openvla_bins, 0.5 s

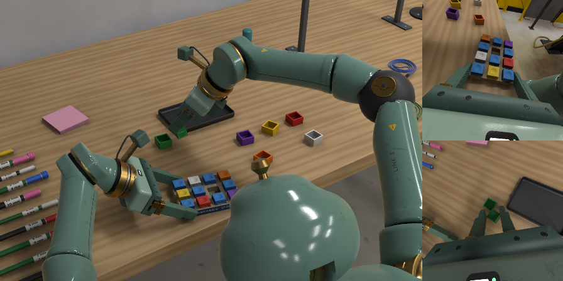R -68 -37 1314, -56 55 62, 33 -54 77, 29. L -55 107 1193, 80 28 53, 31 56 -77, 88. Camera 804, 1 -81 -59

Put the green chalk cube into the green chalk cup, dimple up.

115 129 126 128 125 126 60 128 128 128 128 128 128 200
